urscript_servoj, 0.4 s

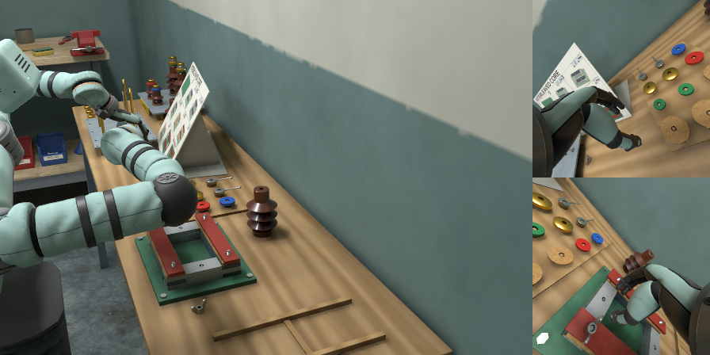R joints 108 32 -70 112 102 -123 143, 484 47 899, 0 0 -100, 100 0 0, 33, tips 3 18 103, 18 63 105, 4 64 106. L joints 121 118 -92 136 -127 83 -141, 453 365 951, 0 0 -100, -97 -25 0, 53, tips 13 -7 104, 17 -72 105, 3 -72 105. Torso joints 123. Base. Camera 251 -1146 1493, 34 85 -40, 93 -37 -2
servoj([1.8881, 0.5641, -1.2257, 1.9619, 1.7836, -2.1522, 2.4876]) # right
rq_move(150) # right
set_thumb([0.003, 0.018, 0.103]) # right
set_index([0.018, 0.063, 0.105]) # right
set_middle([0.004, 0.064, 0.106]) # right
servoj([2.1077, 2.0575, -1.6001, 2.3751, -2.2144, 1.4494, -2.4662]) # left
rq_move(89) # left
set_thumb([0.013, -0.007, 0.104]) # left
set_index([0.017, -0.072, 0.105]) # left
set_middle([0.003, -0.072, 0.105]) # left
set_torso([0.123])
set_base([0.000, 0.000, 0.0000])

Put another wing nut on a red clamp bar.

servoj([1.8359, 0.6381, -1.1751, 2.0255, 1.7692, -2.1558, 2.4282]) # right
rq_move(152) # right
set_thumb([0.012, 0.017, 0.104]) # right
set_index([0.018, 0.062, 0.105]) # right
set_middle([0.004, 0.062, 0.106]) # right
servoj([2.1079, 2.0555, -1.5995, 2.3764, -2.2164, 1.4522, -2.4642]) # left
rq_move(87) # left
set_thumb([0.013, -0.006, 0.104]) # left
set_base([0.000, 0.000, 0.0005])
